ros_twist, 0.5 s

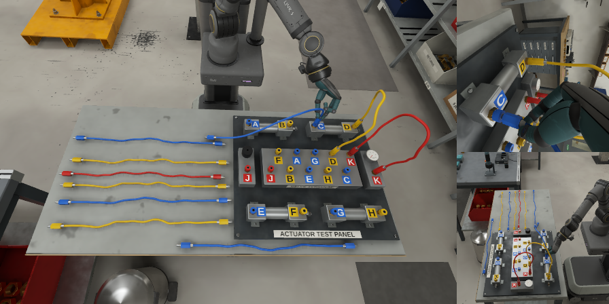R 497 319 934, 64 -18 -74, 27 96 0, 0, tips 13 30 104, 14 45 106, 6 36 61. Base. Camera 907 -13 1482, -44 5 -89, 0 100 5

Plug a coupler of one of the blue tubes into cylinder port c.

twist: {linear: {x: -0.001, y: -0.001, z: -0.010}, angular: {x: 0.00, y: 0.00, z: 0.00}}
gripper: {position: 0.000}
thumb: {thumb_x: 0.002, thumb_y: 0.013, thumb_z: -0.006}
index: {index_x: 0.003, index_y: -0.014, index_z: -0.008}
middle: {middle_x: 0.000, middle_y: 0.000, middle_z: -0.008}
cmd_vel: {linear: {x: 0.000, y: 0.000}, angular: {z: 0.000}}
